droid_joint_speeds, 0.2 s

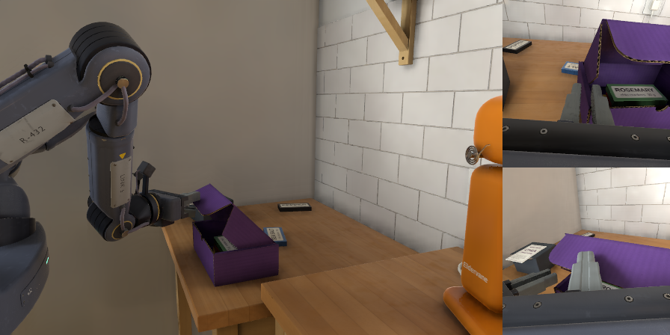R joints -11 60 12 123 -15 -75 153, 500 79 172, 80 60 -4, 60 -80 0, 0. L joints 18 57 4 133 -17 -86 154, 505 186 101, 98 -11 -17, -11 -99 2, 13. Torso joints 582. Base. Camera 376 -783 403, 29 94 -19, 95 -30 -1

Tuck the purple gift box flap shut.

[0.00, 0.02, 0.00, -0.01, -0.01, -0.01, 0.00, 1.00, 0.33, -0.15, -0.06, -0.35, -0.90, 0.69, 0.16, 0.99, 0.005, 0.000, 0.000, 0.00]
